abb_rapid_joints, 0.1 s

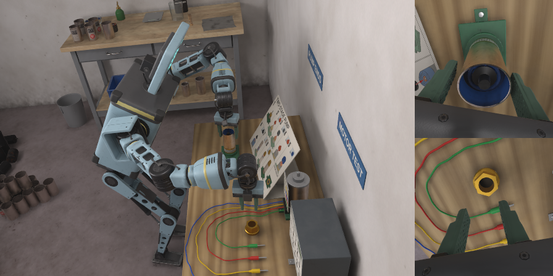R joints 127 51 -89 59 91 -99 -83, 603 -481 150, -1 0 -100, 100 2 -1, 40. L joints 146 9 -112 97 -66 72 160, 459 -5 122, 0 1 -100, -99 16 0, 69. Torso joints 369. Base. Camera 744 -1455 1256, -21 77 -61, 98 17 -12
T_ROB_R: MoveAbsJ [127.5,51.3,-88.8,58.9,90.7,-99.3,-83.3], vmax, fine, tool0;
T_ROB_R: g_MoveTo 40.2;
T_ROB_L: MoveAbsJ [145.8,9.3,-111.6,97.3,-65.5,71.9,159.6], vmax, fine, tool0;
T_ROB_L: g_MoveTo 69.5;
Set_torso [369.1];
Set_base [0.0,0.0,0.0];

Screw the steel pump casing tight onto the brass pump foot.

T_ROB_L: MoveAbsJ [145.7,9.3,-111.5,97.3,-65.6,72.0,159.2], vmax, fine, tool0;
T_ROB_L: g_MoveTo 29.5;
